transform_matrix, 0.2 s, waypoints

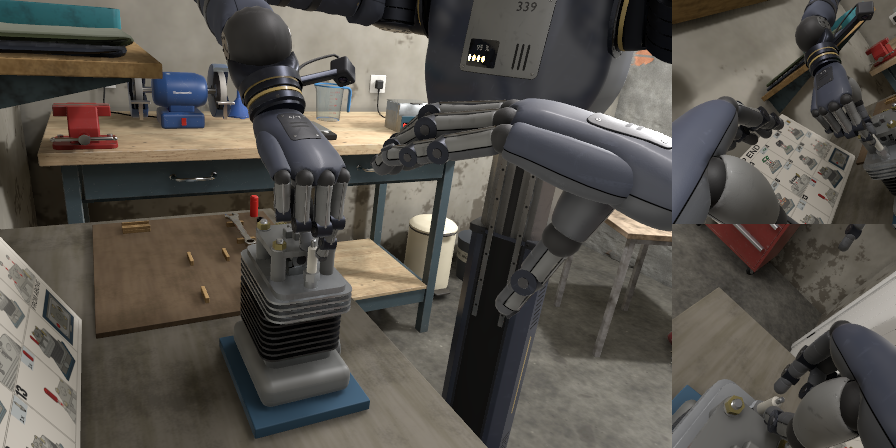R 528 11 1071, 2 5 -100, 27 96 6, 4, tips 15 34 124, 16 61 125, 6 43 74, -10 40 66, -21 39 60. L 593 196 1165, 3 -65 -76, -4 76 -65, 96, tips 15 12 123, 21 -106 124, 4 -107 125, -13 -107 121, -28 -103 103. Base. Camera 895 335 1286, -72 -58 -36, -65 76 7
right matrix: -0.961 0.275 0.020 0.528 0.275 0.960 0.052 0.011 -0.005 0.055 -0.998 1.071; gripper: 0.004; thumb: 0.015 0.034 0.124; index: 0.016 0.061 0.125; middle: 0.006 0.043 0.074; ring: -0.010 0.040 0.066; little: -0.021 0.039 0.060
left matrix: -0.999 -0.036 0.032 0.593 -0.048 0.762 -0.645 0.196 -0.001 -0.646 -0.763 1.165; gripper: 0.096; thumb: 0.015 0.012 0.123; index: 0.021 -0.106 0.124; middle: 0.004 -0.107 0.125; ring: -0.013 -0.107 0.121; little: -0.028 -0.103 0.103
base: 0.000 0.000 0.000

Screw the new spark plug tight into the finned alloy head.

right matrix: -1.000 -0.018 -0.004 0.529 -0.018 0.998 0.058 0.009 0.003 0.059 -0.998 1.070; gripper: 0.010; thumb: 0.013 0.028 0.125; middle: 0.006 0.044 0.074
left matrix: -0.999 -0.035 0.032 0.594 -0.048 0.763 -0.645 0.196 -0.001 -0.646 -0.763 1.166; thumb: 0.016 0.012 0.123; middle: 0.004 -0.106 0.125; little: -0.028 -0.105 0.103
